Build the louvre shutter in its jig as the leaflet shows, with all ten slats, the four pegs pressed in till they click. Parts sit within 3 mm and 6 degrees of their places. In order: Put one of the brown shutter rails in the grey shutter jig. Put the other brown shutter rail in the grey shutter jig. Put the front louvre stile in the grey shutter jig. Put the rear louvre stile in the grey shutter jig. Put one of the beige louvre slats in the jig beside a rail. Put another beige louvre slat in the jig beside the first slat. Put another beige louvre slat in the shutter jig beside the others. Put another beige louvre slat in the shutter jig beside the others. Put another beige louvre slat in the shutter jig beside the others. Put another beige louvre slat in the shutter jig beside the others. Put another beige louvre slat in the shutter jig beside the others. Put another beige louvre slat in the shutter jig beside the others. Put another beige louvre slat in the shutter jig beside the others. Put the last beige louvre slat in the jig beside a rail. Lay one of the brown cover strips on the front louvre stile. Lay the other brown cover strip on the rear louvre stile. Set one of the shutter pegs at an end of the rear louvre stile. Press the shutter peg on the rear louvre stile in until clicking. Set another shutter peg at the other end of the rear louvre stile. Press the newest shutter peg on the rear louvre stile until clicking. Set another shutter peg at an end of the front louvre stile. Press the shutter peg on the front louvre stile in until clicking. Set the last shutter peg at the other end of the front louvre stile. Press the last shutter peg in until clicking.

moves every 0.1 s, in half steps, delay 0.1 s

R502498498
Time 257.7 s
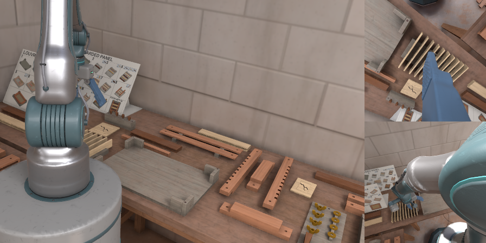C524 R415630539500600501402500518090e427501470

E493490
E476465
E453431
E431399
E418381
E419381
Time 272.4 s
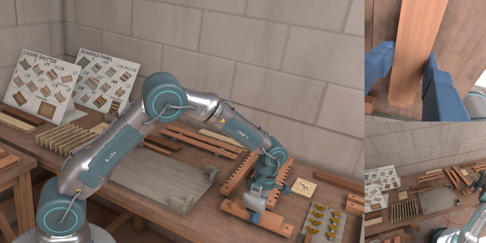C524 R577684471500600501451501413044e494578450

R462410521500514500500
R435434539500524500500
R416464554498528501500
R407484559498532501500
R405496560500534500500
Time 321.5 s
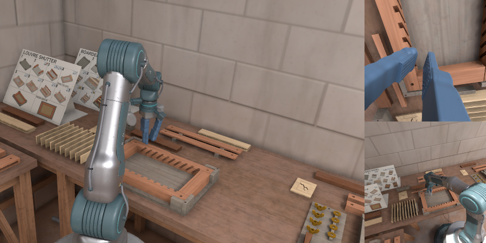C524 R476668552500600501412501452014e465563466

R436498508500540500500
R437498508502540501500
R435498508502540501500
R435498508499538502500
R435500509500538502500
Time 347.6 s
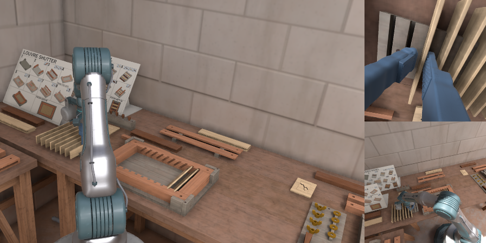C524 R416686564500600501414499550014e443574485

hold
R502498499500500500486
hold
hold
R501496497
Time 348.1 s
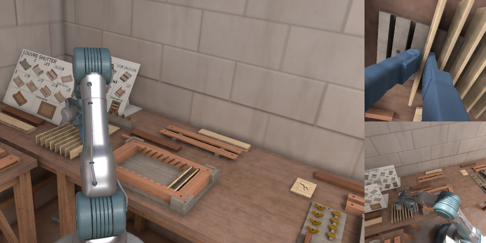C524 R416686564500600501414499550005e443575485

hold
hold
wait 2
R502470496
R506444494
R524426486503500505500
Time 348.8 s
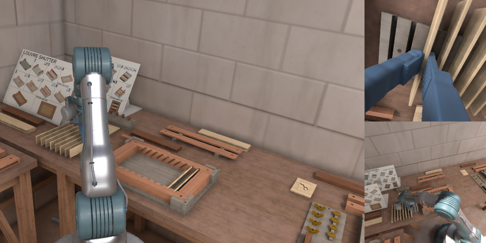C524 R416683564500600502414499550005e443574484

R548432475505500509500
R574454464507500512500
R588480456508500514500
R596496454507500517500
R599498452507500517500
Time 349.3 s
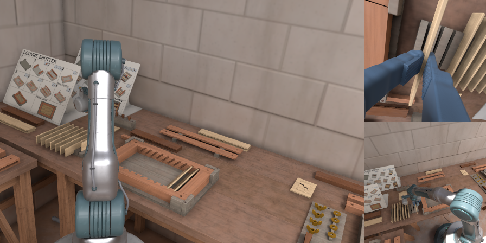C524 R435672555488599508414485550005e455564467

R599498452509500516500
R596496451509500516500
R596496451509500516500
R596496451509500516500
R596498451509500516500
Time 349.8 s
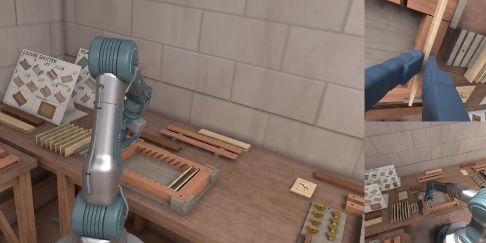C524 R460672543473595517418468548005e465560453

R595498452509500516500
R596496454509500516500
R596496454508500514500
R597498453508500514500
R596498451509500516500
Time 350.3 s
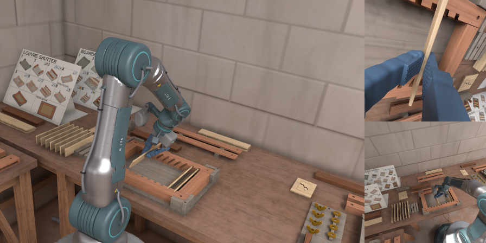C524 R485671531460588526424452544005e472559449

R596498451507500517500
R595498453507500517500
R592498455506498515500
R586500456507498512500
R560512467505500509500
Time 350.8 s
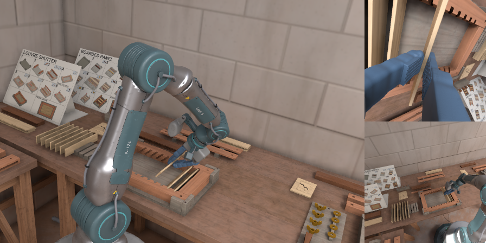C524 R508671521448579532431439540005e483562451

R533522481501500506500
R512518493
hold
hold
hold
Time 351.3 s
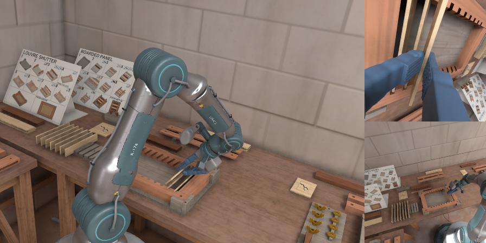C524 R515674517445577533434436539005e491564453

hold
R497498499
R496498500
R495498499
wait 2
R497498499
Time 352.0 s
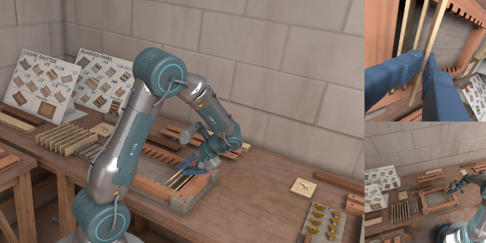C524 R514674517445577533434436539005e491564453

hold
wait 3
R490506503503498505500
R482514508502498508500
R482518508501498506500
R487512505
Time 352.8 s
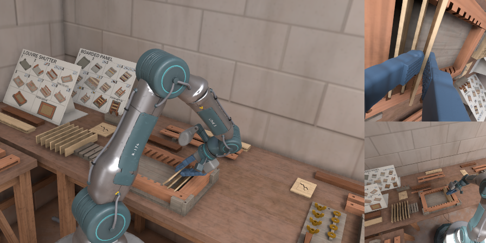C524 R512677519442574533436433537005e494566455

R493504504
R496502505500500500500
R496502505502502499500
R493504504503504498500
R495502503
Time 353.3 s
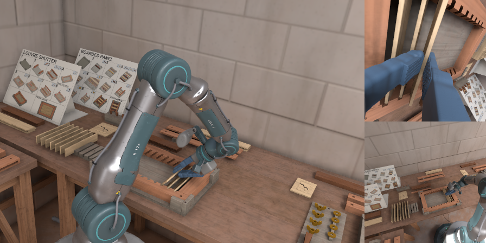C524 R511679520442574534436433537005e494566456

hold
hold
R499498498
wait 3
R497498499500500500510
R497498499500500500503
hold
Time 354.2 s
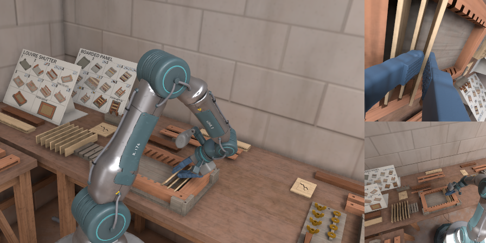C524 R510679520443574535436433537006e494566456

hold
hold
hold
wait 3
R504472495
R504450495499500498506
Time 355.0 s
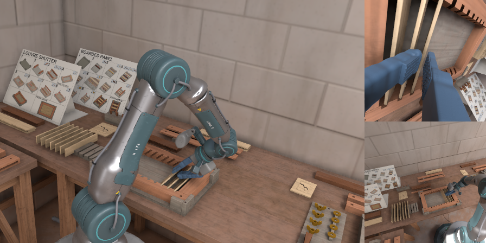C524 R510679520443574535436433537008e494566456

R474454511498500492500
R432476531493500488500
R407492543491500484500
R402500543490500483500
R402504543490500483500
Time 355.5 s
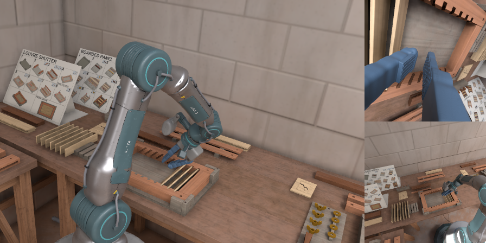C524 R497672526450581531430441541014e482561452

R403506545493500483500
R403506545493500483500
R402504543491500484500
R403504545491500484500
R403506545493500483500
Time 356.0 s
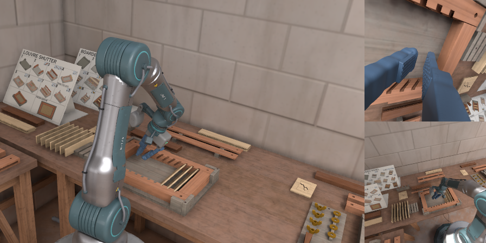C524 R470674539464591522421458546014e468560453

R403506545493500483500
R403504544491500484500
R403506544491500484500
R403506544491500484500
R403504544491500484500
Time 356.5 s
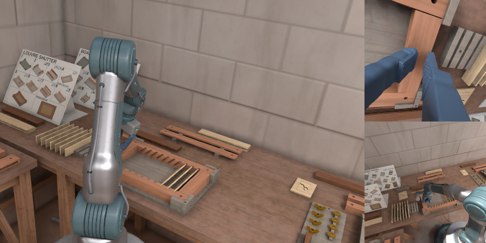C524 R445676551479597514416475548014e460562462

R406504545492500486500
R406506545494500485500
R405506543491500484500
R408504541491500484500
R416504539493500488500
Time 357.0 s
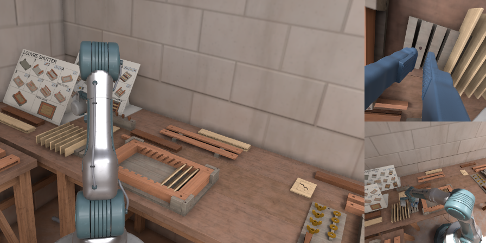C524 R420678562494600505414492550014e447570478

R434502529495500491500
R454500520496500493500
R478498510
R492498502
hold
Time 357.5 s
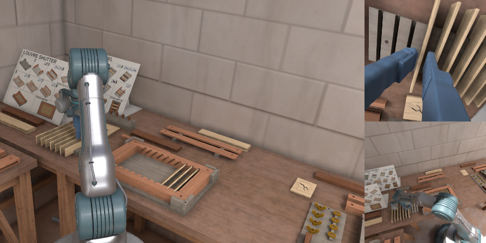C524 R409678568500600501413499550014e440575486

hold
hold
hold
R505496497
hold
hold
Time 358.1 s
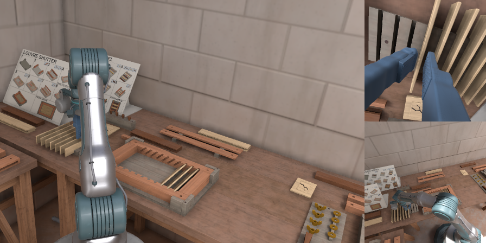C524 R410678567499600502413499550014e441575485

hold
R501504497
R500512500
R500524500
R502530499
R502528496
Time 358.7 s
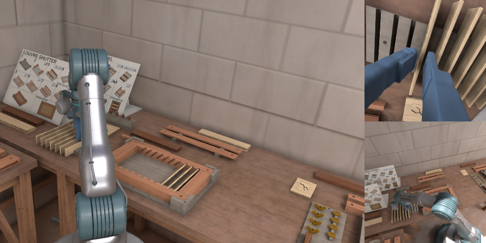C524 R409681568499600502413499550014e440576487

R504520495
R504510495
hold
hold
R502496499502500499486
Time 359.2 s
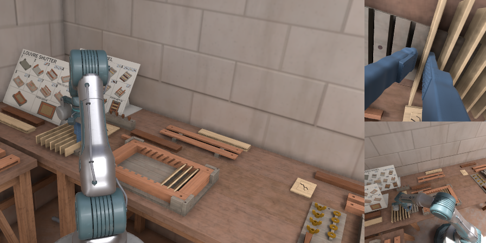C524 R410686567499600502413499550014e440577488

hold
R501496497500500500500
hold
hold
hold
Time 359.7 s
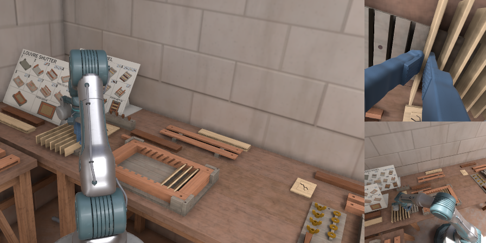C524 R410686567500600502413499550005e440577488

R502470499
R506444494
R524426486503500505500
R548432475505500509500
R573454462507500512500
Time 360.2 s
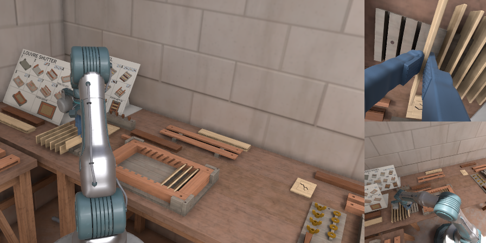C524 R415674565496600504414495550005e444571480

R590480455508500514500
R597496451507500517500
R598498453507500517500
R597498451509500516500
R597496451509500516500
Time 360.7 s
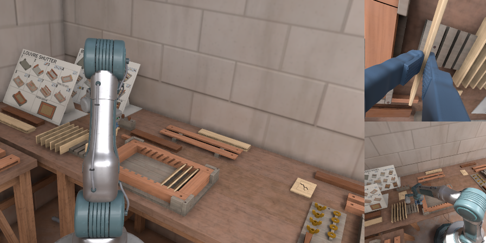C524 R439672554482598512415478549005e458563464

R597496451509500516500
R598496453509500516500
R596496451509500516500
R596496451509500516500
R596498451509500516500
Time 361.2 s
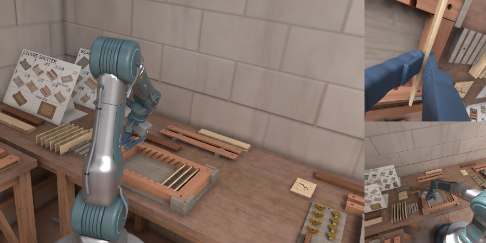C524 R464671541467592521420461546005e466559452

R597498453508500514500
R596498454506500515500
R595498452506500515500
R596498451507500517500
R596496451509500516500
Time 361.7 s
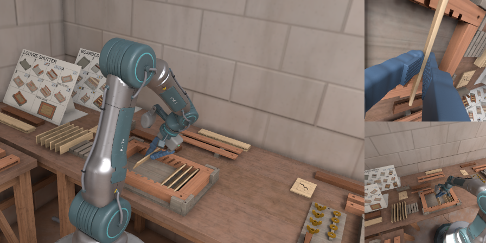C524 R489671529454584528427446543005e475560450

R594498454509500516500
R584500457506498515500
R561512469503498510500
R534524482500500504500
R512518493
